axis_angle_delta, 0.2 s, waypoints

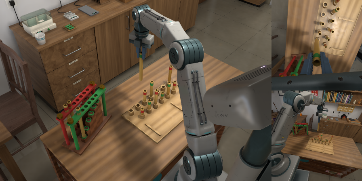R 589 -270 358, 0 0 -100, -97 -25 0, 16. Base. Camera -96 516 1119, 49 -53 -69, -74 -68 0

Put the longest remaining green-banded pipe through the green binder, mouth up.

position: 0.7 5.4 1.0; rotation: 0.84 0.10 0.53 0.2; gripper: 1.1
base: 0.0 0.0 0.0
